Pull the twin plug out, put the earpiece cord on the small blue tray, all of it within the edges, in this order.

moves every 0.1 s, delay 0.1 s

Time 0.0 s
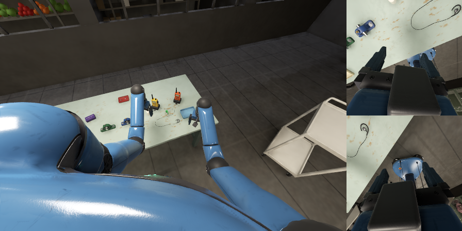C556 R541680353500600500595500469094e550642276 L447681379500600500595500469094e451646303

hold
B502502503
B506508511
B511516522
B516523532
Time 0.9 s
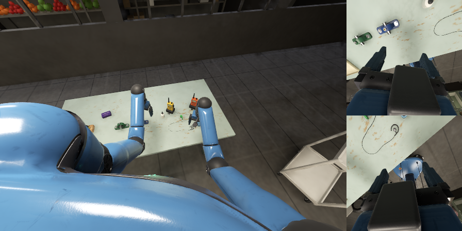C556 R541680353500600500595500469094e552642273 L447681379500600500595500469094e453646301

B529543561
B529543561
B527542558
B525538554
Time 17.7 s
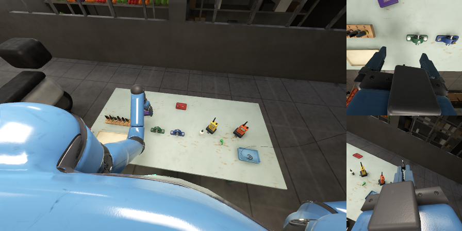C556 R683599297491519598586453517009e620627236 L447681379500600500595500469094e451646303

R493521454503509498500
R485520456503509497500
R478520459502508497500
R470519464502507499500
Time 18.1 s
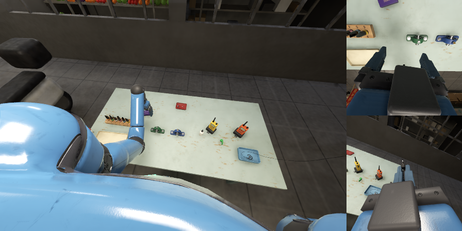C556 R679608276506515599586449502009e608638226 L447681379500600500595500469094e451646303

R464516470503506501500
R457514480503505503500
R452511490502502505500
R450508502502499508500
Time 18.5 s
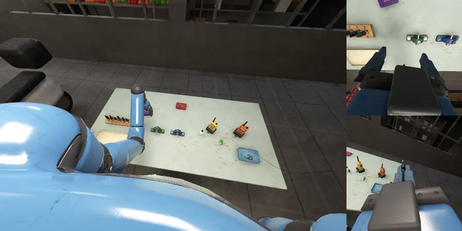C556 R662615265515512598587452492009e588648223 L447681379500600500595500469094e451646303

R451505513501498511500
R455503523500496513500
R460502531500494515500
R467502536499493517500
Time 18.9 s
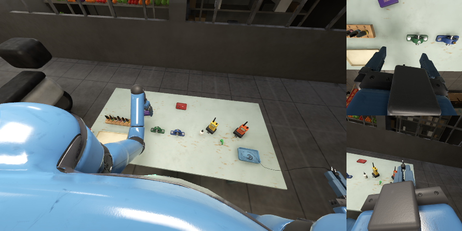C556 R641617271510513599594468495009e571653226 L447681379500600500595500469094e451646303

R474502538497493517500
R479504540496494517500
R481506541496495517500
R483508541495497517500
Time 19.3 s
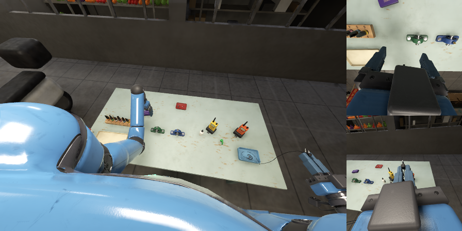C556 R630619288497518598600493504009e566654230 L447681379500600500595500469094e451646303

R484511543494498516500
R484515545493498515500
R485519547493499514500
R488521548492501512500
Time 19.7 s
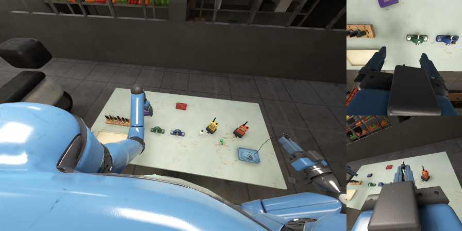C556 R623625308489526596598517507009e566654232 L447681379500600500595500469094e451646303

R490521546493501510500
R494513528496501506500
R498504509
hold
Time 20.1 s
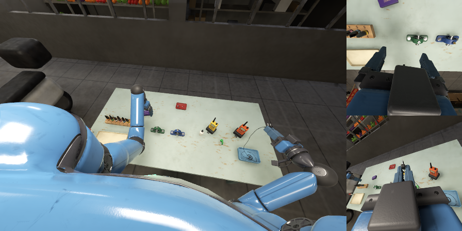C556 R619632322487532594595530503009e566654235 L447681379500600500595500469094e451646302

hold
hold
R500500501
R500500502
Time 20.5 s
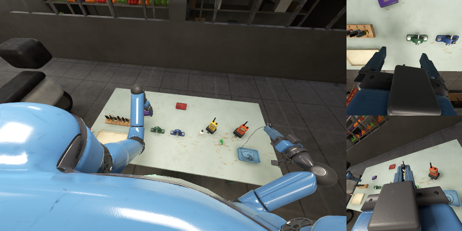C556 R619632323487532594595530503009e566654236 L447681379500600500595500469094e451646303

R500500502
hold
hold
hold
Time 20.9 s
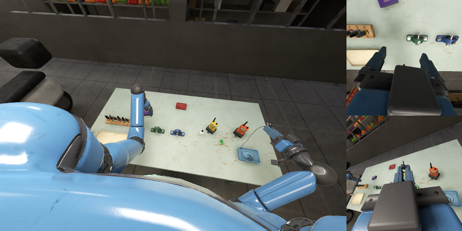C556 R619632323487532594595530503009e566654236 L447681379500600500595500469094e451646303

hold
hold
hold
hold
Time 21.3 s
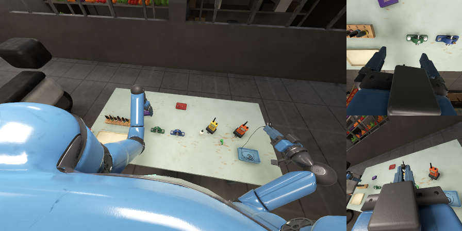C556 R619632323487532594595530503009e566654236 L447681379500600500595500469094e451646303

R501509521497501503500
R503519542494502506500
R509522548493503506500
R517523545494504505500
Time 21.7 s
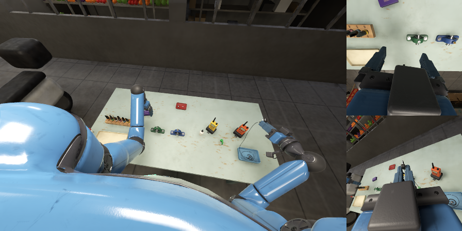C556 R620637335486537592594535500009e569653240 L447681379500600500595500469094e451646303

R526521540494504505500
R534519533495505506500
R542516523496505506500
R548513513496504506500
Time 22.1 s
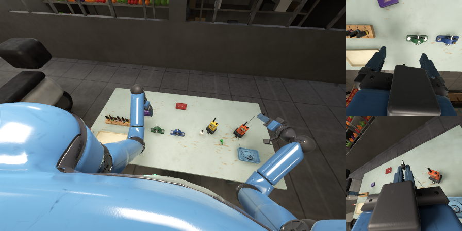C556 R632646351488543590590543491009e580649250 L447681379500600500595500469094e451646302

R551509502496504506500
R552507491496505505500
R549506480497505505500
R544504471497505505500
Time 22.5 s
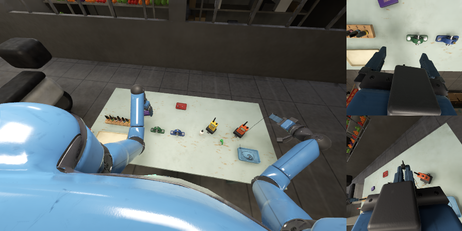C556 R654650351490547588585550483009e594642256 L447681379500600500595500469094e451646303

R538504463497505504500
R533505457497504504500
R529509455497504505500
R526511454496504505500
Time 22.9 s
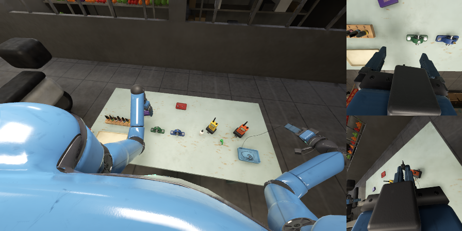C556 R671653334492550586580555476009e603638252 L447681379500600500595500469094e451646303

R522515453496505504500
R519517452496505505500
R515519451496505506500
R511520451496505505500
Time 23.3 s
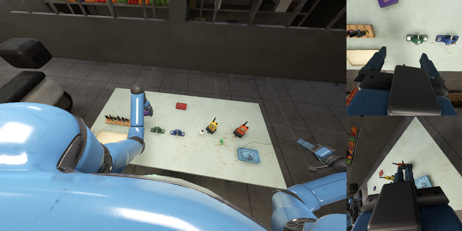C556 R681660313494554584573560467009e607637244 L447681379500600500595500469094e451646303

R503523452495505505500
R497524453495505506500
R490525454495505506500
R483527457495505507500
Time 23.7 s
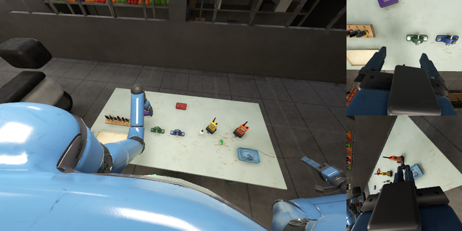C556 R681670291496559580564563457009e605640236 L447681379500600500595500469094e451646303

R475527464494505508500
R467525472494505509500
R459523484494506509500
R454519498495506509500
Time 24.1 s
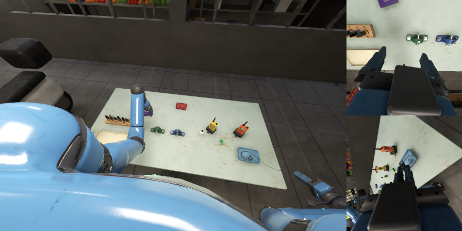C556 R669682276495565576552566446009e594646231 L447681379500600500595500469094e450646303

R452515511495506510500
R454512521494506510500
R457511529494507511500
R460512534495508511500
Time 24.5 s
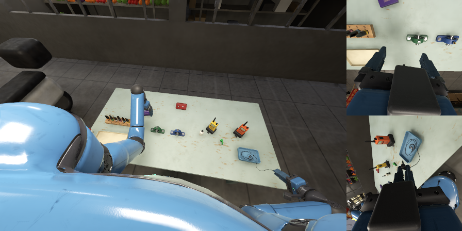C556 R648688282492571570536567435009e576653232 L447681379500600500595500469094e451646303

R465513538495508512500
R471515540495509512500
R478517543494510512500
R483519546494511512500
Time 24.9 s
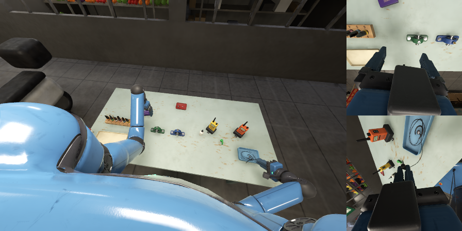C556 R633695299488575565514566426009e566654234 L447681379500600500595500469094e451646303

R491518547493511511500
R498518546493512510500
R508518544493512509500
R517517540492512508500
